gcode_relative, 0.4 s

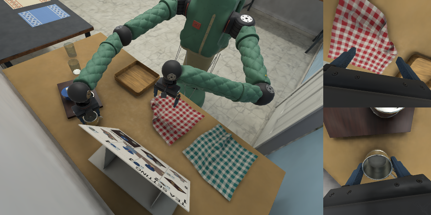R 1084 -194 842, -1 0 -100, -94 34 0, 72. L 813 88 932, 0 0 -100, 0 -100 0, 110. Base. Camera 1325 276 1618, -54 -21 -81, -51 85 12

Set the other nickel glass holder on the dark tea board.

T1 G91 G1 X-0.5 Y0.2 Z6.8 A-0.1 B0.1 C2.0 S58.2
